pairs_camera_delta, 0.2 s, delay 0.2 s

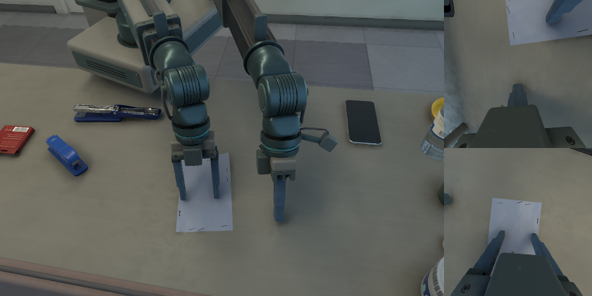R -47 94 696, 6 84 54, -100 6 2, 58. L 110 127 644, 6 89 44, -1 -44 90, 0. Camera 592, -5 -67 -74

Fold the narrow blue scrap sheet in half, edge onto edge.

R: position x=-6 y=+13 z=-10 rotation rx=-0.7 ry=-10.6 rz=-12.1 grip=-1 | L: position x=+0 y=+0 z=+0
